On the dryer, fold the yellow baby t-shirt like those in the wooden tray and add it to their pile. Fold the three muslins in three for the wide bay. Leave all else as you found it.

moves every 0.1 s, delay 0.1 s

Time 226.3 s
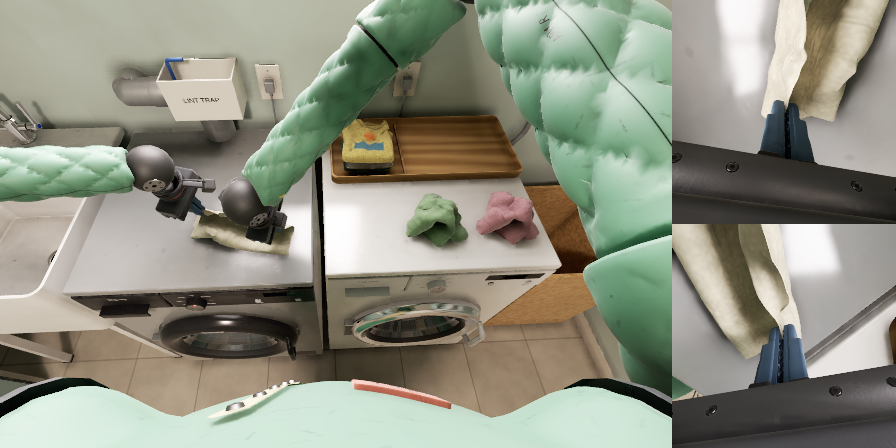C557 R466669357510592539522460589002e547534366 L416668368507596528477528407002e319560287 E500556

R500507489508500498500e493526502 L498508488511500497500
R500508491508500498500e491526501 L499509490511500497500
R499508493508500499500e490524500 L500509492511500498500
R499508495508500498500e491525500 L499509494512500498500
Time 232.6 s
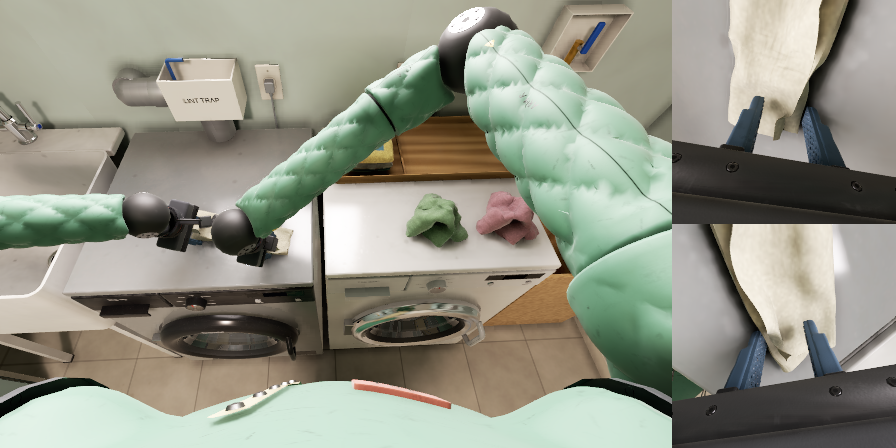C557 R461678350509593536523463590040e558564367 L415679360509593536477537410038e317565281 E500556

R501503500485500504497 L501503499485500504500
R501503499485500504500 L501503499485500504500e513495530
R501503498486500504495 L501503499486500503493
R501501499e508506499 L501501500492499502500
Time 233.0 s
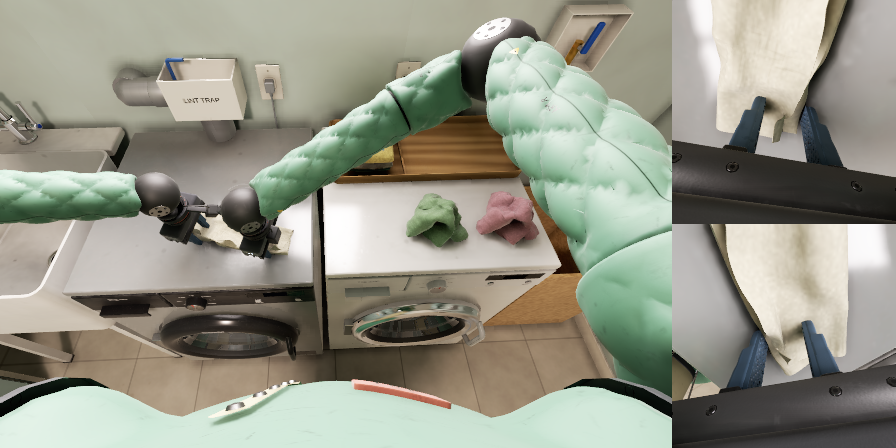C557 R461680350504599515524484596032e568568367 L415680360504599515475516404031e321563291 E500556

R501499499498500501494e499500500 L501499499498499501495
Re495500500 L501499499502500500500
R500499499502500499495 L500499498502500500495
R501498500503500499500 L501498499502500500500
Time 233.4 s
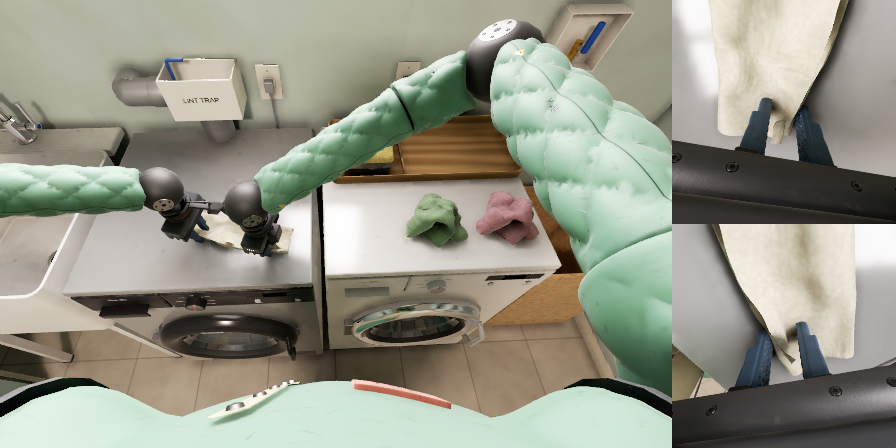C557 R461681350503599511524488596021e569568367 L415681360503599512476513404021e322563294 E500556

R502499500503500499495 L501498500503500499495
R502499500503500500500 L502499500503500499500
R501499499503500500495 L501499499503500499495
R501498499504500499500 L501498499504500499500
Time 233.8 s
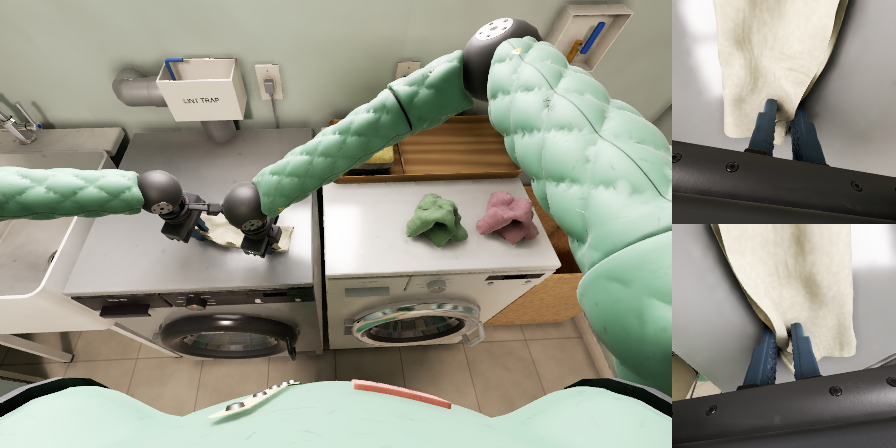C557 R461681350504599516524484596011e568568367 L415681361504599516476517404012e321563292 E500556

R501498499505500498495 L501498499505500499494
R501498500506500499500 L501498499506500499500
R501499500506500499500 L501499500506500499500
L501499500504500499500
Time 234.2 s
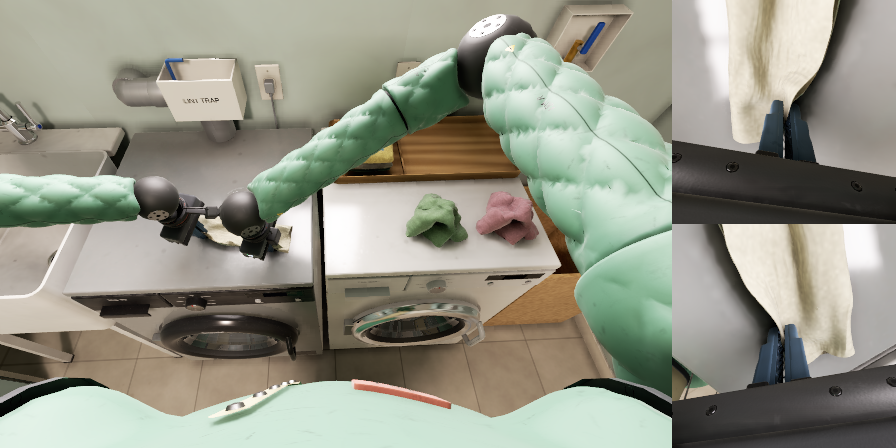C557 R461680351506597523524476594004e565566367 L415680361506597524477524406004e320564289 E500556

hold
L501499499500500500503
L501499499500500500495
R501499499501500500500
hold
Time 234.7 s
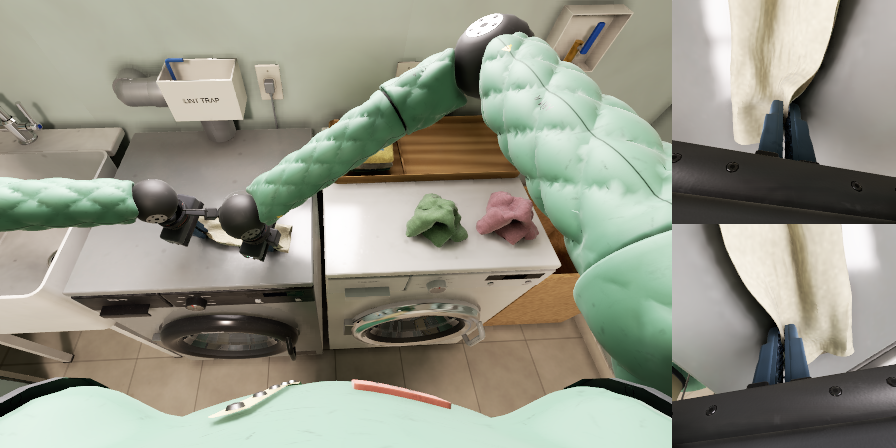C557 R461680351506597524524475594004e565566367 L416680361507597525477526406005e320564289 E500556

hold
hold
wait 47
R501496500 L501497500501500501500
R502493501501500500500 L501493501
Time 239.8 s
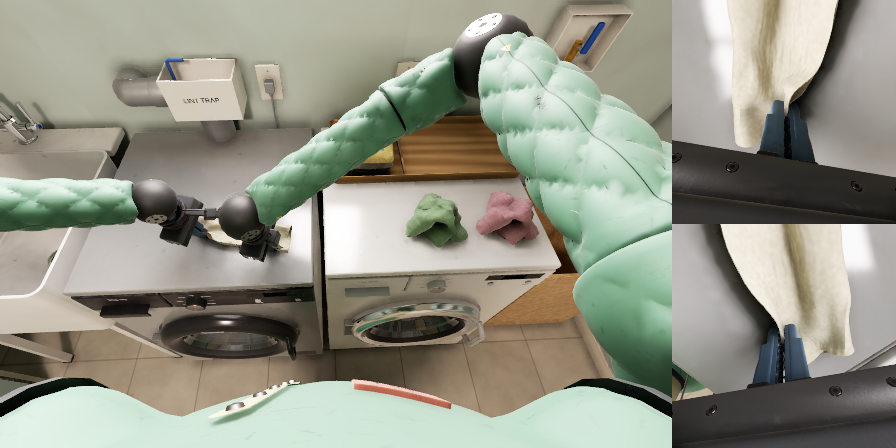C557 R461680351506597525524474594004e564566367 L415680361507597525477526406003e320564289 E500556

R502487502502500499500 L502487503502500500500
R502482502502500499495 L502482505502500499500
R502478503502500500500 L502478506502500499500
R503476505502500500500 L503476508502500500500
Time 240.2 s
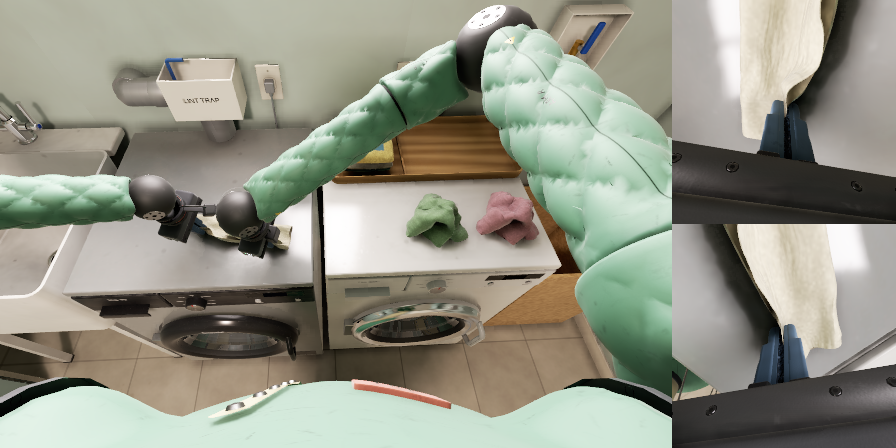C557 R462675352507596527523472593002e565561368 L416675363507596527477528407003e319562287 E500556

R503476506502500499500 L504475509502500500500
R503475506502500499500e499482501 L504475509502500500500
R505476507e504482501 L505475509502500500500
R508475510501499500500e509482500 L507475510502499500500e503491509
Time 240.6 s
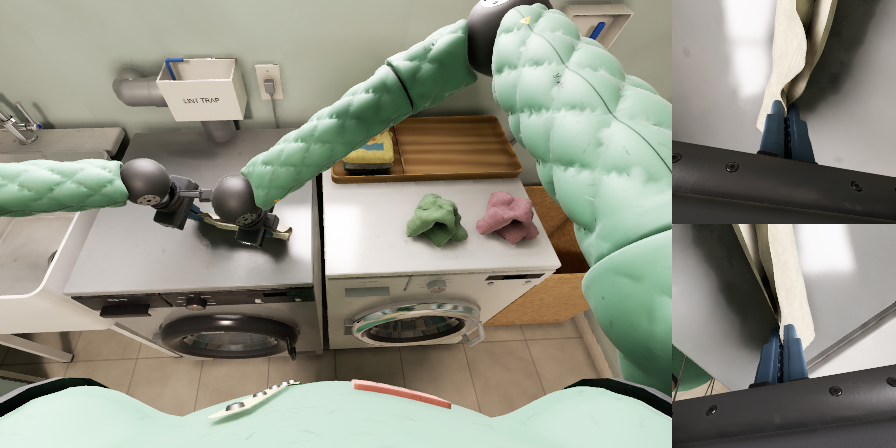C557 R463665355508595530523469592002e567554368 L417666367507595530477531408003e318560286 E500556

R513474512501499500500 L511474511
R516471515502499500500 L516471513501499500500
R520473516501499500500 L519472514501499500500
R523472519501498499500 L521471515501498500500
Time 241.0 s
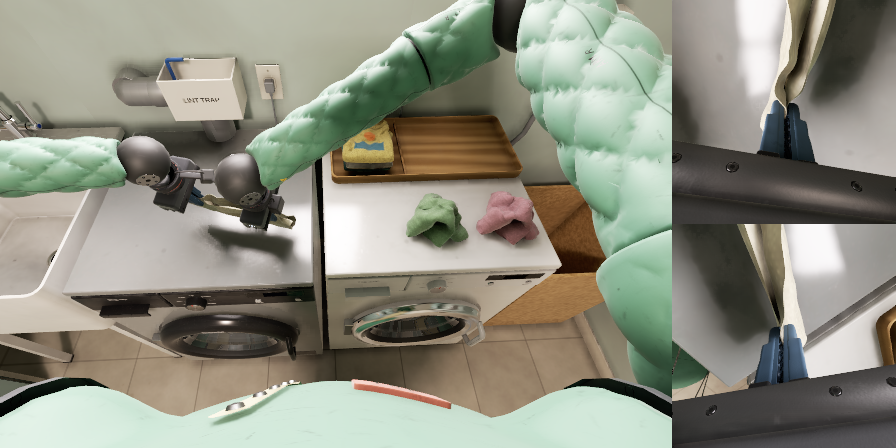C557 R467656359507595531522468592002e573547368 L421656371507595531478532408003e320556289 E500556

R525474518 L523473516501498500500
R526475519501499500500 L525475516
R526479519501499500500e528483495 L526479515501499500500
R527482519502498500500e526484494 L526482515502498500500
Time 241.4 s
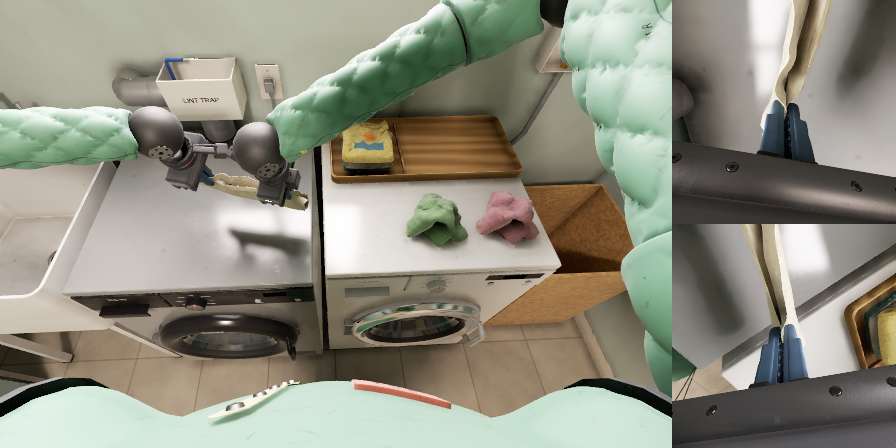C557 R478645369507594532520467592002e588536365 L431645379506594532481533408003e325553301 E500556

R529485518501498499500e527488493 L528485516
R531489517500498499500e529493492 L529489515501498500500e522498531
R532489518500498500500e531493491 L531489515500498500500e524496533
R535489519501498500500e533493490 L534489515500498500500e526496536
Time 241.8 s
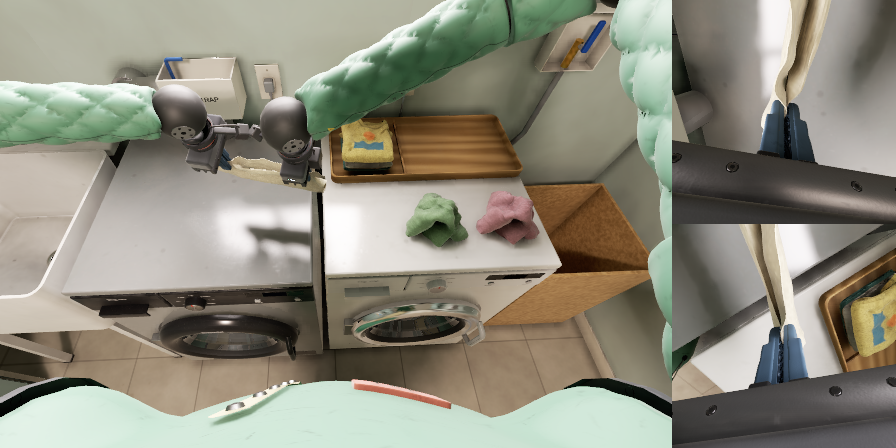C557 R489639376506594533517466593002e601530361 L442639385506594534483535408003e333551313 E500556

R539490518500498500500e536495488 L538490515500498500500e528499538
R540491517500498500500e535495487 L540489514500498500500e531500537
R543491518500498500500e538494484 L542490515500498500500e534500538
R543491518500498500500 L542492515501498500500e536500537
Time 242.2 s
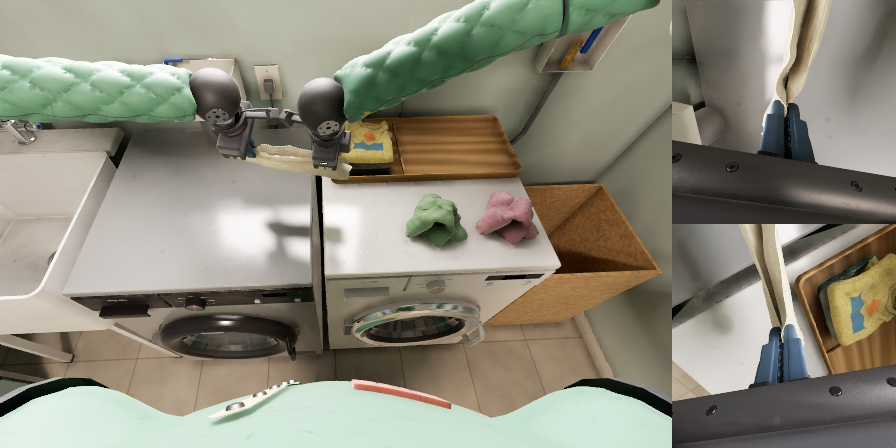C557 R503636383505594533515466593002e613528356 L455636391505594534486534407003e341551324 E500556

R544492519500498500500 L544492515501498500500
R545492519501498500500 L545492515500498500500
R546494519501498499500 L545493515500498500500
R546494519500498499500e532499481 L545494515501498500500e543502532
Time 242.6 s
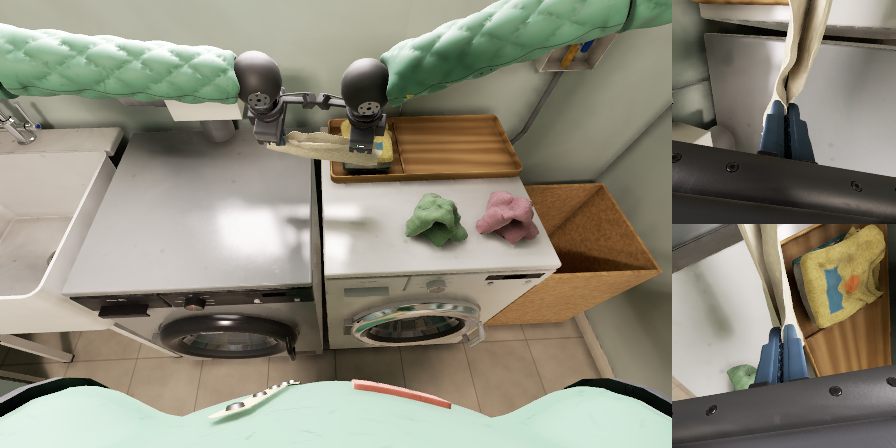C557 R523633392504594534512466593002e633525346 L475633398504594534489534407003e359550341 E500556

R546495519500498500500e531499480 L546494516501497500500e545502531
R545495519500498500500e528501481 L544495515e545503528
R544497519500498500500e527504481 L544497515500498500500e545505526
R543497519500498500500e523505483 L542497516500498500500e544505524
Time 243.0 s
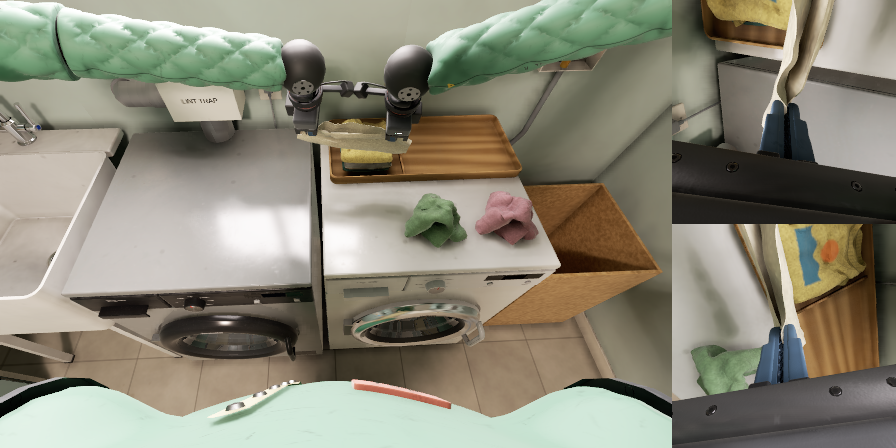C557 R541632401503594534509466594002e646524336 L493632405503594534491534406003e377550352 E500556

R541499518501498500500e519505485 L540498515500498500500e544507522
R542498520501498499500 L541499516501498499500e545508520
R542500519500498499500 L542501515501498499500e547508519
R544500520500498500500 L544501516501498500500
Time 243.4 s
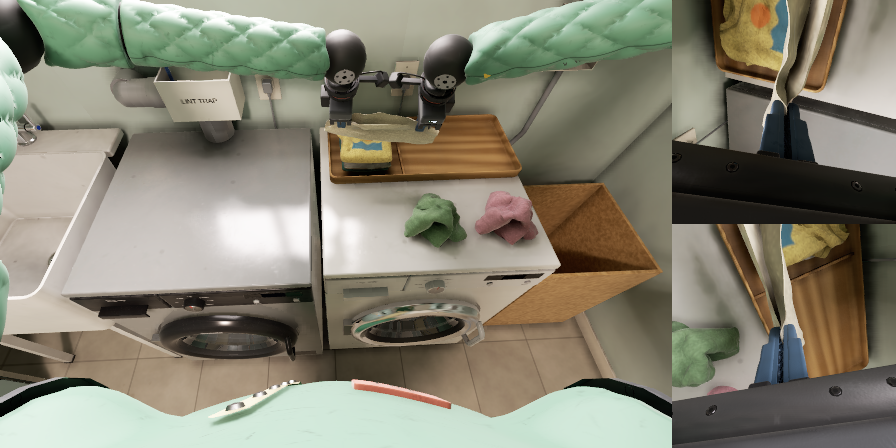C557 R556632408502594534506466594002e653525329 L508632411502594534494534406003e389551358 E500556

R545502519500498500500e523526483 L545502516500498500500
R546501520501498500500 L546501516500498500500
R546504520501498499500 L545503516501498500500
R544504520501498499500 L543504516501498499500
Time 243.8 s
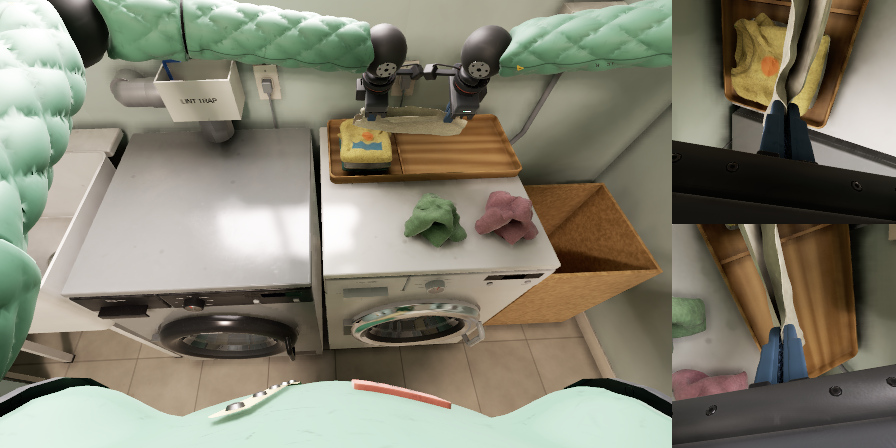C557 R578633418501594534503466594002e664532318 L530633419500594534497534406003e414554366 E500556

R540504519500498499500 L539503516501498499500
R538504519500498500500 L538505516501498499500e551512506
R535504519500498500500e501508500 L535506516501498500500
R532505519501498500500e497507505 L531505516501498500500
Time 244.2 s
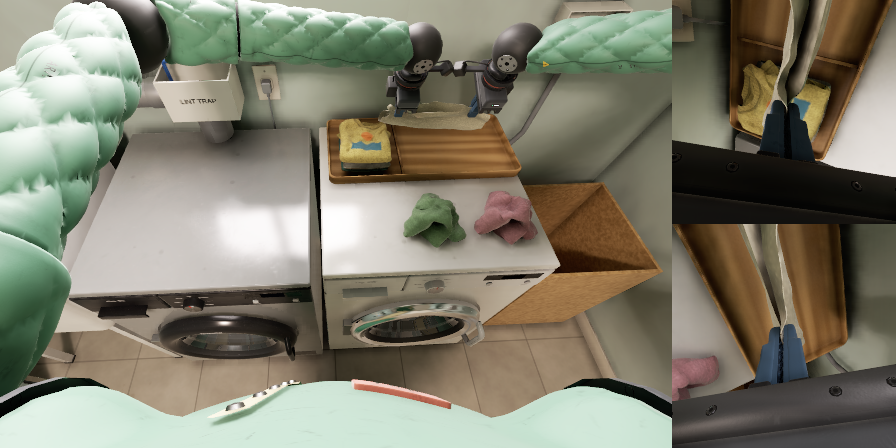C557 R595636426500594534500466594002e668535314 L547636426500594534500534406003e431556368 E500556

R527505519501498499500 L527505516500498500500
R522507518500498499500 L521506516500498500500
R517509518 L516509516501498499500
R514512519500499500500 L514513517
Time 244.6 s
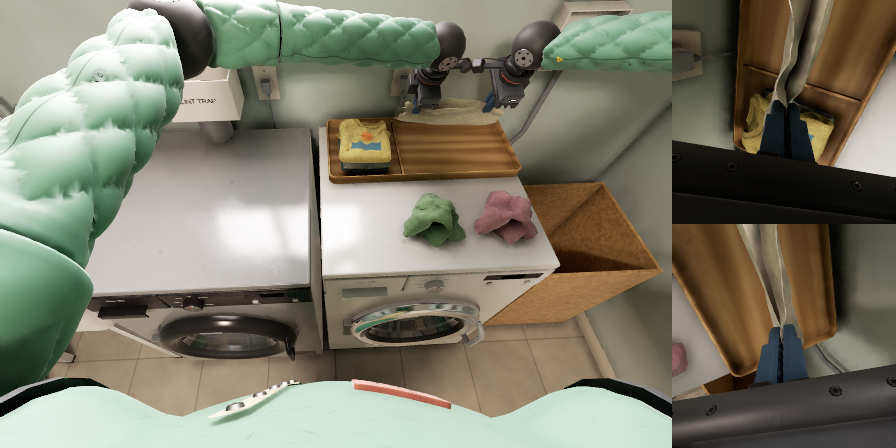C557 R606639435499594534497466594002e666537315 L558639434498594534502534406003e444560368 E500556

R513516520501499500500 L512518519
R512520520 L512520519500499500500
R511521519 L510522518
R509520516 L508519515
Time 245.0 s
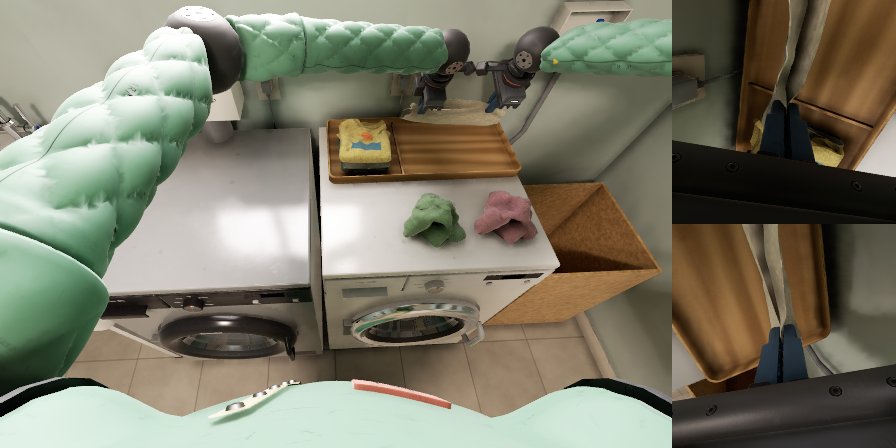C557 R612647443499594534497466594002e663543320 L564647442498594534504534406003e455567366 E500556

R505515511500499499500e484515518 L505515511
R503509507e486511516 L502509507501499500500e527512495
R501502503e489510512 L500503502
Re492508508 L499498499
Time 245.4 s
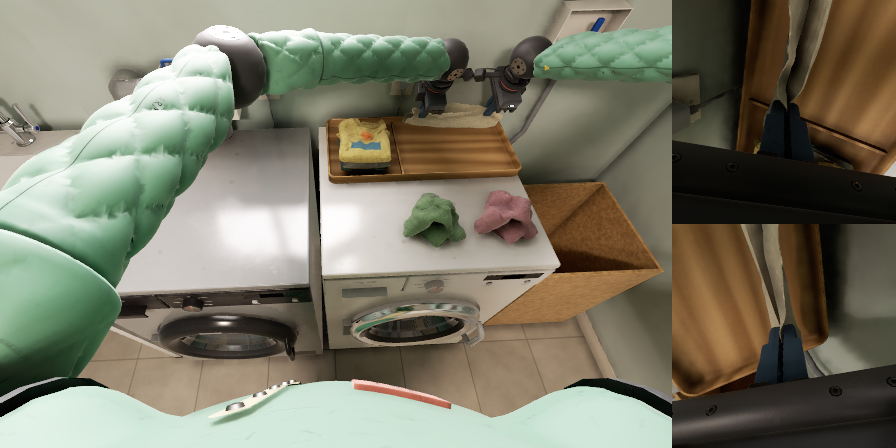C557 R614654448499594534496466594002e660545323 L566654446498594534505534406003e459570365 E500556

hold
hold
hold
hold
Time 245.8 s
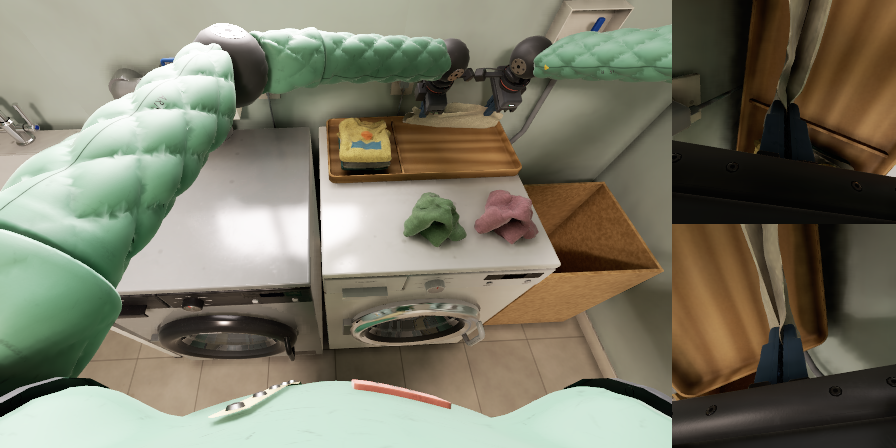C557 R615653448499594534496466594002e660544323 L566653446498594535505535406003e460569365 E500556

R498498499 L498499499
hold
R498497499 L498498499
hold
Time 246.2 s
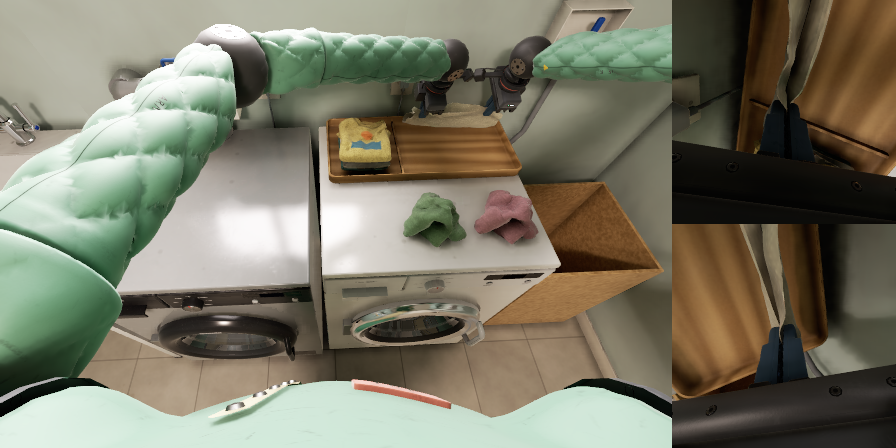C557 R614653448499594534496466594002e660544323 L566653446498594535505535406003e459569365 E500556

hold
hold
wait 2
R499502499502500500500 L498502499501500500500
R498507499503500500500 L498507500503500500500
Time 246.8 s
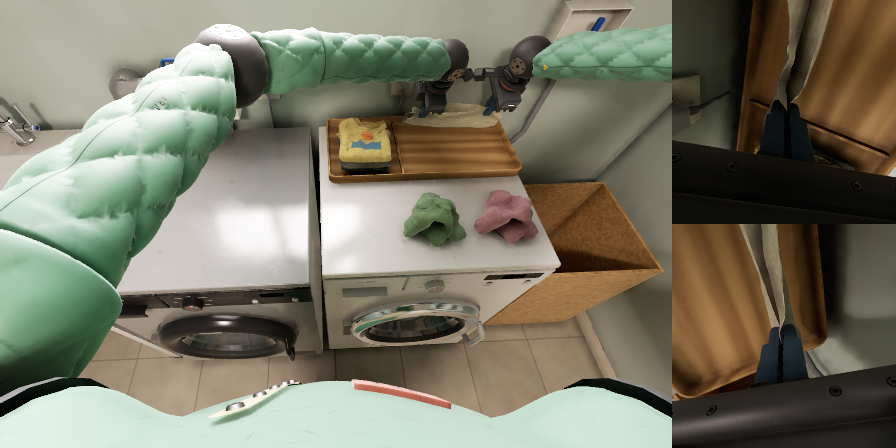C557 R614654448499594535496465594002e660545323 L566654447498594535505535406003e459570365 E500556

R498514499503500500500 L499514500503500500500
R499519500503499500500 L500519500503500500500
R499521500504499500500 L499521500504500500500
R499518500504500500500 L499519500504500500500e518516494
